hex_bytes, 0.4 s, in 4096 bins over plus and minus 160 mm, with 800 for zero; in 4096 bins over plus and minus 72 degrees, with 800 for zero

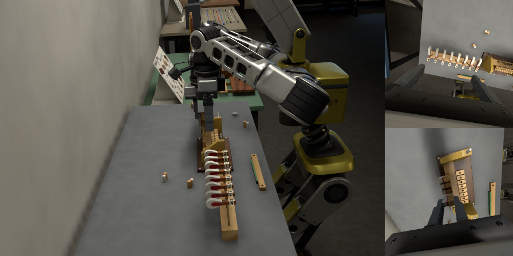R 0 571 1288, 0 100 0, 100 0 -1, 24. L 19 419 930, 0 100 0, 1 0 100, 110. Base. Camera 1522, -3 43 90, 100 6 0

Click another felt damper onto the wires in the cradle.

7FD8018827FC7F87F7E43800800800800800800000800800800
